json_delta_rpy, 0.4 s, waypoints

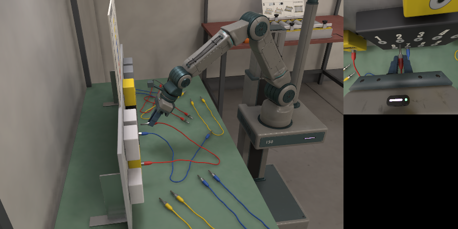R 207 -613 150, 2 -55 -84, -100 -2 -1, 13. Base. Camera 1259 -644 821, -85 9 -52, 12 99 -2

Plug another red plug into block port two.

{"arm": {"position": {"x": -1.5, "y": 0.0, "z": -1.1}, "rotation": {"roll": 0.0, "pitch": 0.0, "yaw": -0.1}, "grip": 0.00}}
